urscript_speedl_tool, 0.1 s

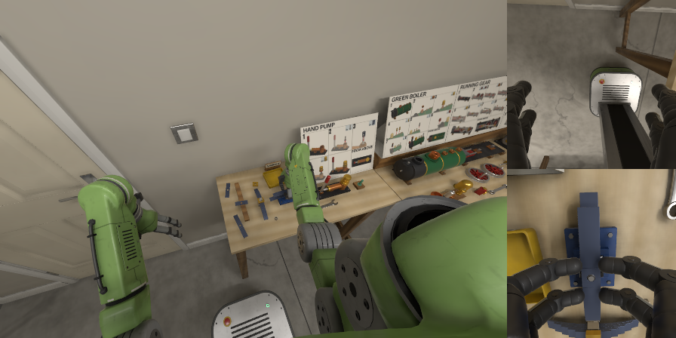R 159 727 463, 0 100 0, 28 0 -96, 15, tips 18 -16 129, 18 15 130, -18 15 130, -18 -16 130. L -322 598 210, 0 100 0, 95 0 30, 126, tips 18 74 147, 18 -74 147, -18 -74 147, -18 74 147. Base. Camera 777, 0 77 64, 100 0 0

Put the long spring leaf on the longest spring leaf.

speedl(in_tool([0.010, 0.002, 0.040, 0.00, 0.00, 0.00]), a=5) # right
rq_move(254) # right
set_thumb([0.000, 0.000, 0.000]) # right
set_index([0.000, 0.000, 0.000]) # right
set_middle([0.000, 0.000, 0.000]) # right
set_ring([0.000, 0.000, 0.000]) # right
speedl(in_tool([0.000, 0.000, 0.000, 0.00, 0.00, 0.00]), a=5) # left
rq_move(0) # left
set_thumb([0.000, 0.000, 0.000]) # left
set_index([0.000, 0.000, 0.000]) # left
set_middle([0.000, 0.000, 0.000]) # left
set_ring([0.000, 0.000, 0.000]) # left
set_base([0.000, 0.000, 0.00])
